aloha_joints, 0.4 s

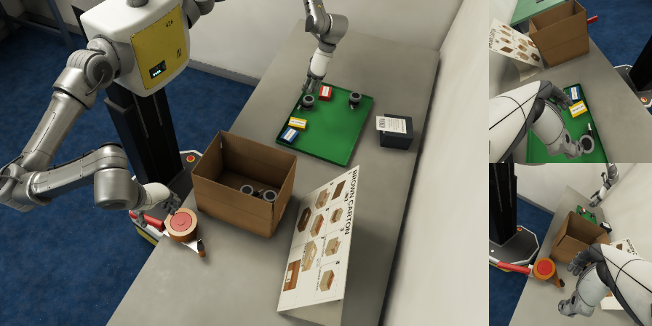R joints 16 72 7 121 106 -98 -41, 461 -423 1083, -2 -17 -98, 11 98 -17, 60, tips 12 13 134, 25 89 135, 6 89 136, -11 89 131. L joints 69 89 -81 118 110 -61 -28, 478 391 992, -30 25 -92, -32 88 34, 74, tips 11 -5 134, 25 -96 135, 7 -96 135, -11 -97 132. Torso joints 782. Base. Camera 964 -682 1992, -36 48 -80, 81 59 -1
[1.201, 1.552, -1.413, 2.064, 1.913, -1.056, -0.494, 0.72, 0.011, -0.005, 0.134, 0.025, -0.096, 0.135, 0.007, -0.096, 0.135, -0.011, -0.097, 0.132, 0.279, 1.255, 0.117, 2.110, 1.849, -1.713, -0.721, 0.58, 0.012, 0.013, 0.134, 0.025, 0.089, 0.135, 0.006, 0.089, 0.136, -0.011, 0.089, 0.131, 0.782, 0.000, 0.000, 0.000]

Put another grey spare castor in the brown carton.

[1.016, 1.534, -1.486, 1.940, 1.798, -0.830, -0.284, 0.71, 0.011, -0.006, 0.134, 0.025, -0.096, 0.135, 0.007, -0.096, 0.135, -0.011, -0.097, 0.132, 0.281, 1.255, 0.116, 2.109, 1.848, -1.714, -0.721, 0.58, 0.013, 0.013, 0.134, 0.025, 0.089, 0.135, 0.006, 0.090, 0.136, -0.011, 0.089, 0.132, 0.782, 0.000, 0.000, 0.000]
